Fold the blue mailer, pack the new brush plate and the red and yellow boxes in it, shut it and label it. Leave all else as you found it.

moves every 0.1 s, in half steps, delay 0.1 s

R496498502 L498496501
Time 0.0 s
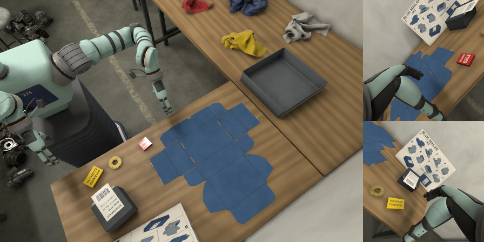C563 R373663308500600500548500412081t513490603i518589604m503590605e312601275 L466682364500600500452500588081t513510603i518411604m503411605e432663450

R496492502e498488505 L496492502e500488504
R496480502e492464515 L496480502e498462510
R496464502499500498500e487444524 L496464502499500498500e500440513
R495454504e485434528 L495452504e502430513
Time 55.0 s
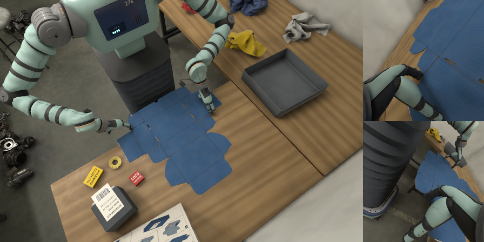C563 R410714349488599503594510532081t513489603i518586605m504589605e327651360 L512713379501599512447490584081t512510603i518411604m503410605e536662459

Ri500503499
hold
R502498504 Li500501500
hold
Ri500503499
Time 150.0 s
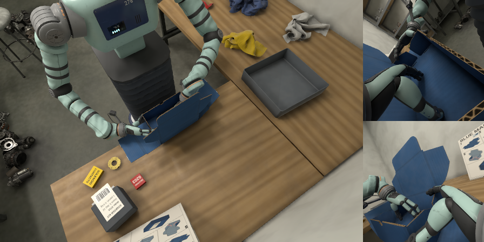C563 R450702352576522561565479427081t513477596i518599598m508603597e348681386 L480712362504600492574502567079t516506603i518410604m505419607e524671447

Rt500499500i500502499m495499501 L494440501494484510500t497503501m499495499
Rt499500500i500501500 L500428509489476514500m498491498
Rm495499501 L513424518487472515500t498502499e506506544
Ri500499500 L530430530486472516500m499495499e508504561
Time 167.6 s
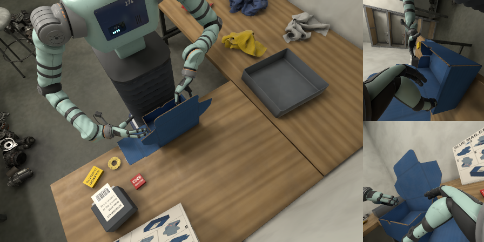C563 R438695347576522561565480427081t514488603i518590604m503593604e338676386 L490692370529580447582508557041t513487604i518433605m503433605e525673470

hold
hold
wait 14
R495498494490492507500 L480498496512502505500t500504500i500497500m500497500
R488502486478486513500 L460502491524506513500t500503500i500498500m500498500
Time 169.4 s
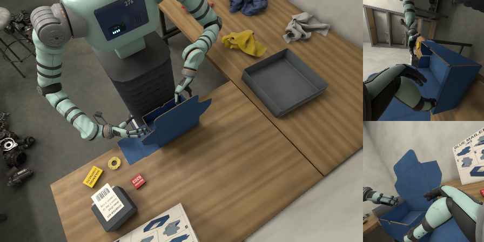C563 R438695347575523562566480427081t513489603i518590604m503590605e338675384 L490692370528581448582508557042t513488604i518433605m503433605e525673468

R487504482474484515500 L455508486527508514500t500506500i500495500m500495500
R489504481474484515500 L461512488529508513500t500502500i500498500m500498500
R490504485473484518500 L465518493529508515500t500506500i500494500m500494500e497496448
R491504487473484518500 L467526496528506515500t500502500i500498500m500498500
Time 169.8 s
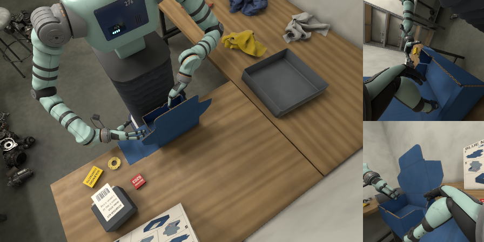C563 R435697343564544564576475441081t513489603i518590604m503590605e336670375 L480695367517592465584505553050t513492604i518429605m503429605e525672455

R492506488474484515500 L468532498527506514500t500507500i500493500m500493500
R494506487474484515500 L473534500527508514500
R494506487474484515500 L478532500524508513500
R494508487475484517500 L480526501520506510500
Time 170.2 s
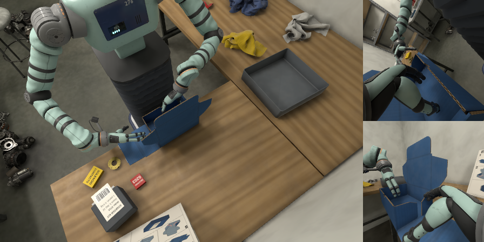C563 R433700340549563560586475456081t513489603i518590604m503590605e336666367 L473703367505599485587503550064t513499604i518422605m503422605e524671447

R497508488475484517500e502476463 L482516509512502507500
R498508492474484515500 L484508517506500504500
R497508495472484516500 L485502519
R499508494473484518500 L488500517
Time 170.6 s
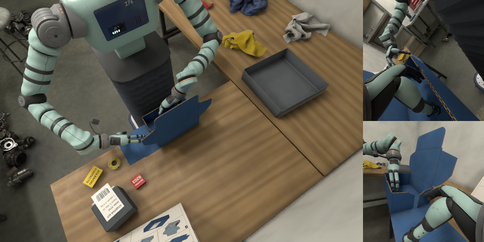C563 R431703336533579551594479472081t513489603i518590604m503590605e337661360 L469707369501600494588502548065t513499604i518422605m503422605e522672446

R502510495475484517500 L492498515500502500500
R502510495474484515500 L496498511500500500500t500501500i500499500m500499500
R502510495474484515500 L515502495494490496500
R501510497474484515500 L534504479485482492500t500501500i500499500
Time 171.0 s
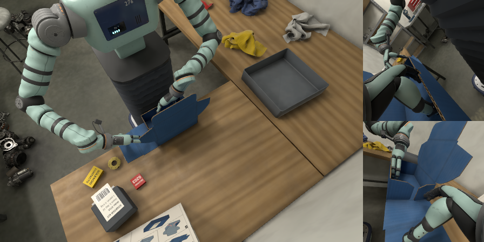C563 R431707334517592536598487487081t513489603i518590604m503590605e339659355 L468708371501600493587502549066t513500604i518421605m503421605e522673448

R502508499474484515500 L544506472481478489500
R502508499477484516500 L547506468480476487500e483516520
R502504499485490510500 L539510474484480490500
L525516483489486492500
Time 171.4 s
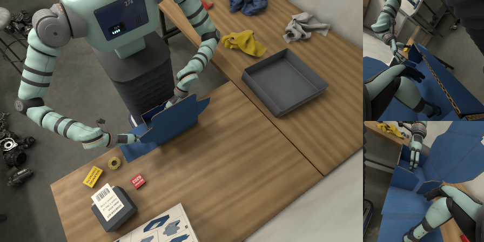C563 R431710333503598520600497501081t513489603i518590604m503590605e341658352 L478710364511598481578503562067t513501604i518421605m503421605e519675452

L513520491493492495500
L504522498
L499522503
R501498502 L500524504
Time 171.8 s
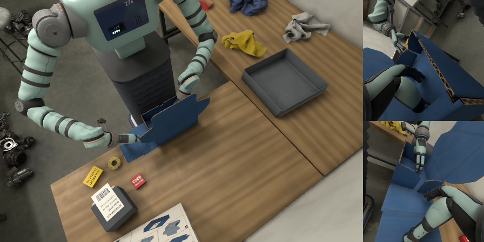C563 R431710333503598519600497501081t513489603i518590604m503590605e341657352 L480713362515596478575503566069t511502604i518421605m503421605e517677453

hold
L505524502t504498501
Lt506499501
Lt507498501
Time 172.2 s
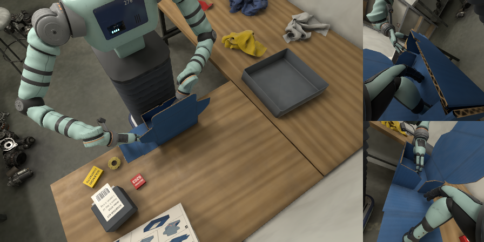C563 R431710333503598519600497501081t513489603i518590604m503590605e342658352 L479714362516596478575503567069t509502604i515420605m503421605e517677453

Li503500500
Lt508498501
R505498497 Lt509498502
R505500497 Lt510497502i504500501
hold
Lt510497501i505499501
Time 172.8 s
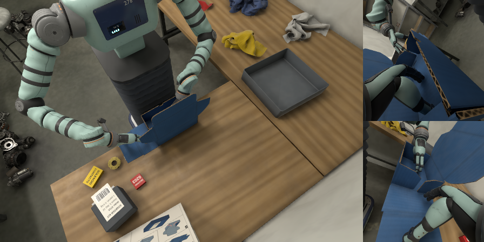C563 R431710333503598519600497501081t513489603i518590604m503590605e342658352 L480714362516596478575503567068t510502605i516421605m503421605e517677453

L505524502t505497501i502502501m500501500
Lt503490501i501507500m500504500
R504498498 Lt503481501i501513500m500506500
Lt504475500i501516500m500507499
Lt504478501i501514501m500504500
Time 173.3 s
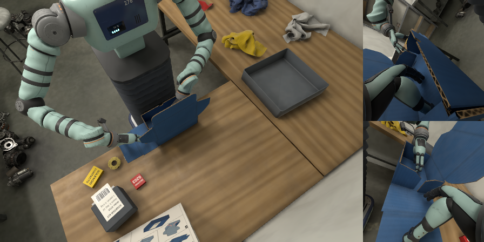C563 R431710333503598519600497501081t513489603i518590604m503590605e342658352 L479714362516596478574503567066t509502605i516421605m503425605e517677453

Lt504484501i502510501m500499500
Lt505489501i502507501
Lt506494500i502504500m500496500
Lt506496500i502503500m500497500
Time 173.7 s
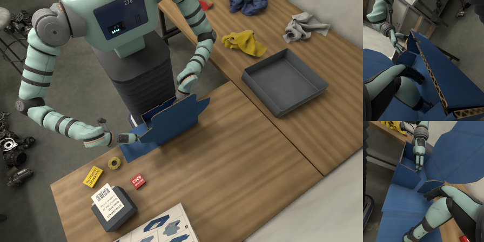C563 R431710333503598519600497501081t513489603i518590604m503590605e342658352 L480714362516596478574503567060t507497605i516423605m503426605e517677453

Lt506498500i502502500m500497500
Li502501501
Lt505499501i502500501m500498500
Lt505500501
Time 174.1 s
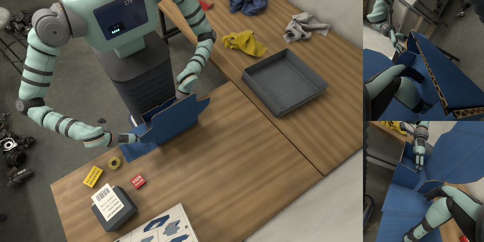C563 R431710333503598519600497501081t513489603i518590604m503590605e342658352 L480714362516596477575504566063t507498604i516423605m503422605e517677453

Li502499500
Lt505501500m500499500
hold
R508500503497500504500 Li502498500
R514504511492498506500 L506520499t505501501m500499500
R528504524484494503500
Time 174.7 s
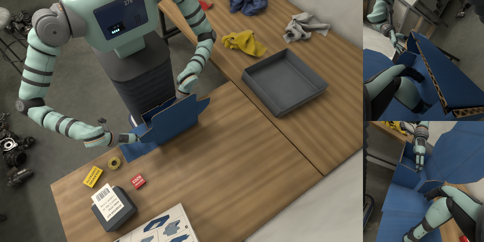C563 R432710334501598517600499501081t513489603i518590604m503590605e343658352 L479714362515596477575504566064t507498604i516423605m503421605e517677453

R543504537479490502500
R556502537478492500500 L505520502
R565498528479494499500 Lt505502500
R562498517486498498500
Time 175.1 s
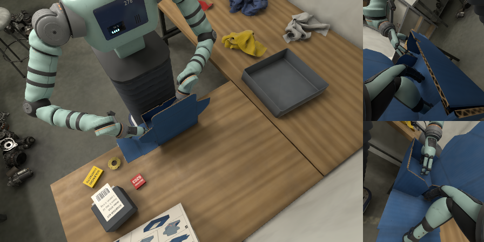C563 R441711340500600502600500507081t513489603i518590604m503590605e350664352 L479714362516596478575503566064t508498604i516423605m503421605e517677453

R554500505493500499500
R535500498496500500500
Rm500501500
hold
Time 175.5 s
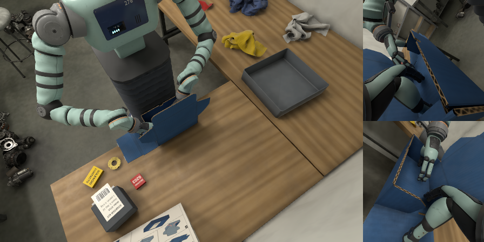C563 R450711341500600496600500508081t513489603i518590604m503589605e356666352 L480714362516596478575503566064t508498604i516423605m503421605e517677453

Rm500501501
hold
hold
hold
hold
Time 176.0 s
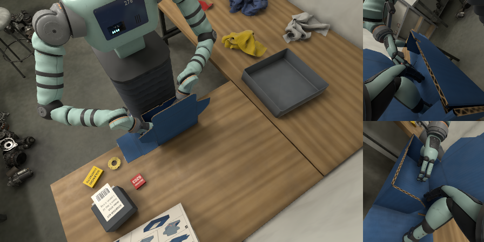C563 R450711341500600496600500508081t513489603i518590604m503590606e356666352 L480714362516596477575503566064t508498604i516423605m503421605e517677453

hold
Rm500499499
hold
hold
hold
Rm500501500
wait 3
R473492500504500500500e474494506
R446482500507500501500m499501500
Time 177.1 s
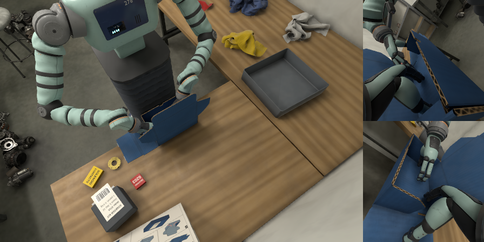C563 R449711342500600496600500508081t513489603i518590604m504589605e354666353 L480714362516596477575503566064t508498604i516423605m503421605e517677453

R448458494507502501500
R463434489507502501500m500501500
R476426487508500503500
R482436491509502500500
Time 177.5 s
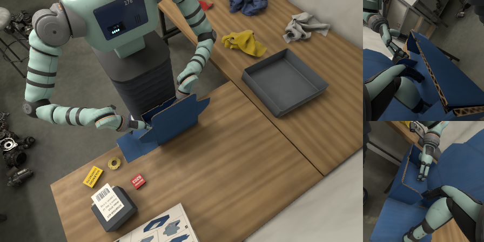C563 R439700341500600501600500507081t513489603i518590604m503590605e345656349 L480714362516596477575504566064t508498604i516423605m503421605e517677453

R465480510502510490500
R445526529495520480500m500499500e420520586
R436546538493524477500e413528618
R434548539492524475500e419518626
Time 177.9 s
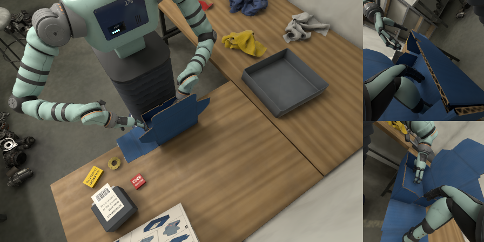C563 R430699344510599501599490497081t513489603i518590604m504590605e330657364 L480714362515596477575503566064t508498604i516423605m503421605e517677453

R438548537492524475500e432508629
R442550535493524477500
R445552534493524477500
R448554530493524477500
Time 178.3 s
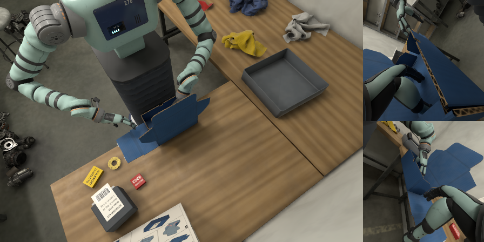C563 R416710352529595492593470480081t513489603i518590604m504589605e317657390 L480714362516596477575504566064t507498604i516423605m503421605e517677453

R454558520493524477500
R464564509492524475500
R477570489492526475500
R490572471493524477500
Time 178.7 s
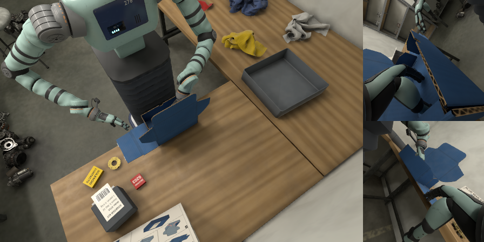C563 R406724356543588479581452466081t513489603i518590604m504589605e315654391 L480714362516596477575503566064t507498604i516423605m503421605e517677453

R508556463496518482500
R518534460497512490500
R514514473498506496500
hold
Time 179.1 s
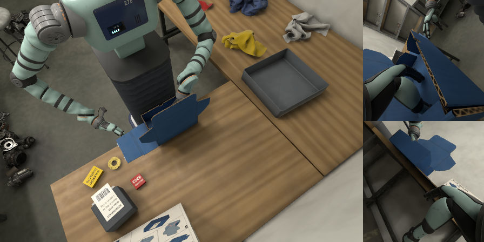C563 R408735348551581470570441459081t513489603i518590604m504589605e321662387 L480714362516596477575504566064t507498604i516423605m503421605e517677453

R503498496500502500500
hold
hold
hold
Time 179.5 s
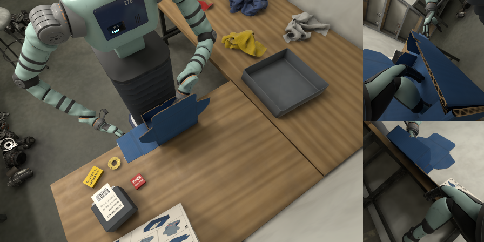C563 R408735348551581470569441459081t513489603i518590604m504589605e321662388 L480714362516596477575504566064t507498604i516423605m503421605e517677453

hold
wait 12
R498472492504494500500
R493446486508488503500
R490430480511482504500
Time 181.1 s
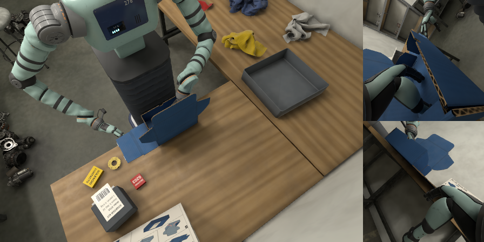C563 R407729346551582474572443460081t513489603i518590604m504589605e318657384 L480714362516596477575503566064t507498604i516423605m503421605e517677453

R493420477513476505500m500501500
R502418477516472505500
R510418480517470507500
R517422485518470509500
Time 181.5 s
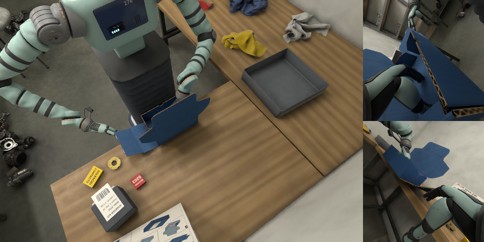C563 R406711343550586494581450470081t513489603i518590604m504589605e315635364 L479714362516596477575504566064t507499604i516423605m503421605e517677454

R525426488516470510500
R533434490515472513500
R541440493515474517500
R548444494512476521500
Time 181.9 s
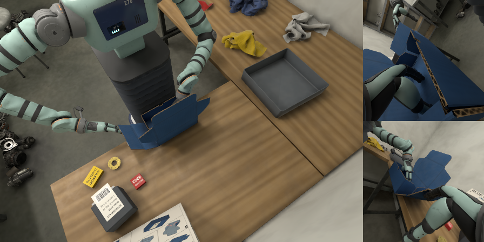C563 R412697342541590514591462482081t513489603i517588604m504590605e323615348 L479714362516596477575504566064t507499604i516423605m503421605e517677454

R554450496506478522500
R562454499498480523500
R569458500493482526500
R572464501488484526500
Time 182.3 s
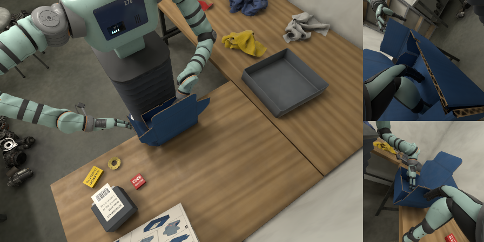C563 R424688342521596519598479497081t513489603i517588605m504590605e340600335 L479714362516596477575504566064t507499604i516423605m503421605e517677454

R570472501483488524500t499503501i501500500m500497500
R563486505483488511500t500502501
R555504513489488492500t500504502i500498501m500499500
R551514517492488479500t500503501m500497500
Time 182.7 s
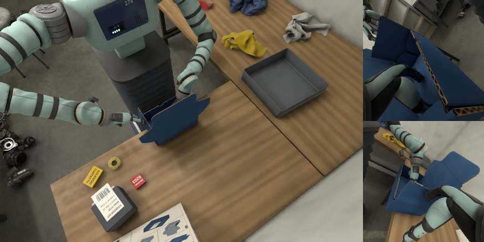C563 R437685343513599509599486508081t513491604i518587605m504588605e357595328 L480714362516596478575503566064t508498604i516422605m503421605e517677453

R549518518492488475500t500504501i500498500m500499500
R546524511496486473500t500501501
R539532503500486473500t500511503i500496501m500497501
R534536497502486472500t500522503i500489502m500492501
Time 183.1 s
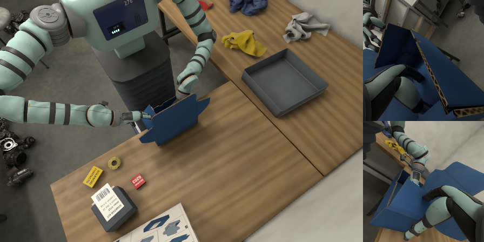C563 R447691345531595509593468519075t513496605i518582606m504586605e354614327 L480714362515596477575504566064t507499604i516423605m503421605e517677454

R530534494502488472500t501535500i499479501m500487500
R520524495501494479500t501535496i499478499m500488499
R509512496500498491500t502524494i499483498m500491499
R509504500t501518493i500489496m500489498
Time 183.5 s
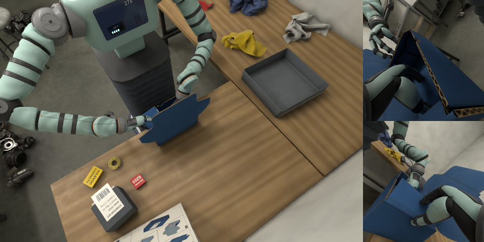C563 R450696344544589512586454524033t513521607i517561607m504572605e351629331 L479714362515596477575504566067t507501604i515423605m503421605e517677454

Rt502524490i500480493m500478497
Rt501514495i501488497m500483499 L505518502
Rt501506498i501496500m500492500
Rt502502500i501503502
